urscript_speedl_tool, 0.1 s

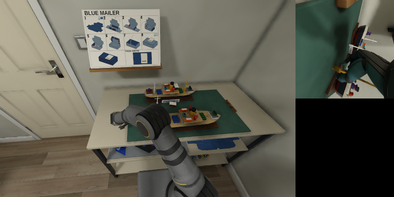R 5 607 423, 79 57 -22, 26 0 96, 19, tips 13 17 104, 13 61 105, 5 36 62. Base. Head -5 44. Camera 645, 0 69 72, 100 0 0

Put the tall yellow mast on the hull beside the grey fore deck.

speedl(in_tool([-0.003, -0.001, 0.026, 0.00, 0.00, 0.00]), a=5)
rq_move(195)
set_thumb([0.000, 0.000, 0.000])
set_index([0.000, 0.000, 0.000])
set_middle([0.000, 0.000, 0.000])
set_base([0.000, 0.000, 0.00])
set_head([0.00, 0.00])
